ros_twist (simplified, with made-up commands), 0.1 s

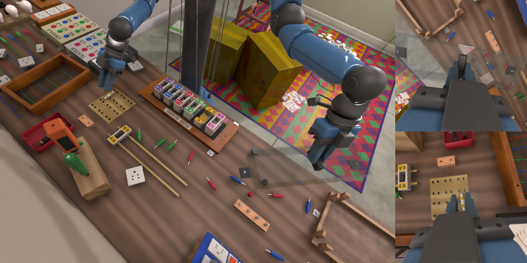R 490 -283 916, 55 -26 -80, -43 -90 0, 21. L 709 457 1054, 32 9 -94, 27 -96 0, 18. Base. Camera 1002 107 1529, -53 1 -85, -16 98 11

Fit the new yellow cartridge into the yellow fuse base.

right_twist: {linear: {x: 0.001, y: -0.001, z: -0.010}, angular: {x: 0.00, y: 0.00, z: 0.00}}
right_gripper: {position: 0.021}
left_twist: {linear: {x: 0.000, y: 0.000, z: 0.000}, angular: {x: 0.00, y: 0.00, z: 0.00}}
left_gripper: {position: 0.000}
cmd_vel: {linear: {x: 0.000, y: 0.000}, angular: {z: 0.00}}
